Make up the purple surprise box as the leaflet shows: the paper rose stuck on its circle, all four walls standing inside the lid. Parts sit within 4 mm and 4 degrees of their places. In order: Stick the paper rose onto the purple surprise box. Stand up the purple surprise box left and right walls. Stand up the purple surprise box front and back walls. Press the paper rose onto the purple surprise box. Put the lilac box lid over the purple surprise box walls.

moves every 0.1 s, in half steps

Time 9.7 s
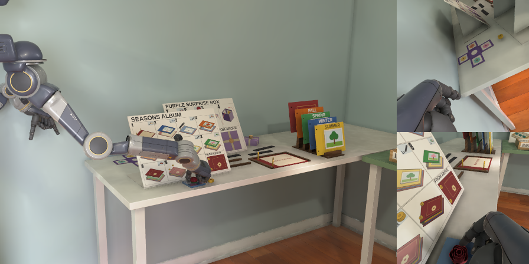C513 R493637633471581551586500550015t515525625i516569626m506543574r490540566l479539559e414585567 L332601670507600499425505434071t515512623i515396624m506456574r490460566l479461560e266603616

Rt500504500i499500500
Rt500501499i500496499
Rt500507497i501489497m500500498r500500498l500500498
Rt501514496i502483495m500500497r500500497l500500497
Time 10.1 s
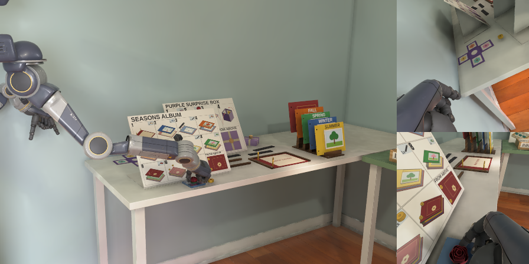C513 R493637633471581551586500550013t515527624i515566625m506544573r490540565l479539558e414585567 L332601670507600499425505434071t515512623i515396624m506456574r490460566l479461560e266603616

R498496500t501516495i502484495m500500497r500500497
R496484499t501516496m500500497r500500497l501501497
R491466496m500500497r500500497 Lt500498501i500502501
R467458484m500500497r500500497l501501498 Lt500490501i500511501
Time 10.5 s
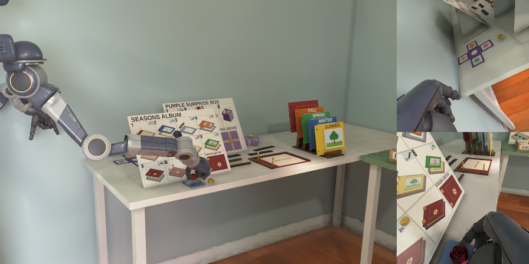C513 R492632632471581551586500550012t515527624i515566625m506544569r490540561l479540555e413586566 L332601671507600499425505434069t515511623i515398625m506456574r490460566l479461560e266603616

R438458468500502500500t502516496m500500497r500500497l500500498e441548455 Lt500488501i500512501
R418458461e425552455 Lt500487501i500511496
R410456461500502502500i503485496m500500497r500501497l500500498 Li500505497
R407456466500502502500 Li500504495
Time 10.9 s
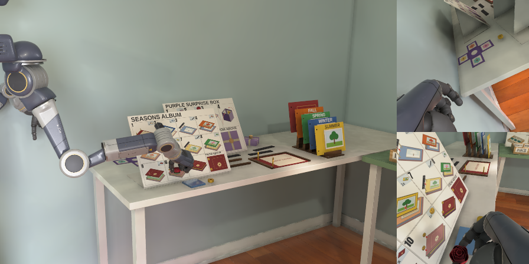C513 R475623624472581551588500548012t515528624i516566625m506544566r491540558l479540553e398597558 L332601670507600499425505434047t515496626i515412623m506456574r490460566l479461560e266603617

R406458470m500500497l500501499 Lt500499497
R403458477500502502500i501484495m500501498r499501499l500501499
R402458482 Lt500497494
R400460488500502500500 Lt500496500i500503500
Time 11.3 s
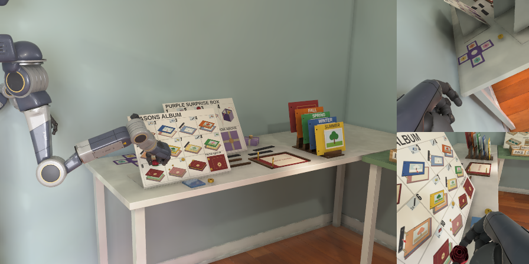C513 R454614619473581552589500546012t515528624i515566625m506545563r490541557l479541551e380604558 L332601671507600499425505434043t516494621i515414620m506456574r490460566l479461560e266603617

R400462495m500501499r500502499l500501499 Lt500502501i500500499
R398464504500500502500 Lt500500497
R399466509500500502500 Lt497500496
R400470520500502502500 Lt498498496
